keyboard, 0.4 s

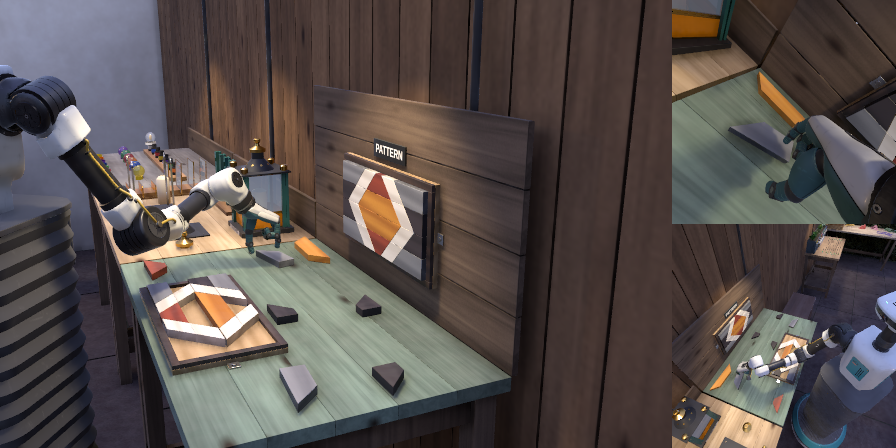R -204 562 1785, 2 100 1, 84 -2 54, 42, tips 15 7 124, 15 86 125, 7 43 74, -10 40 66, -21 39 60. Base. Camera 622, 0 27 96, 100 1 0

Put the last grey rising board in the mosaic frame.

> d24 f14 w35 q2
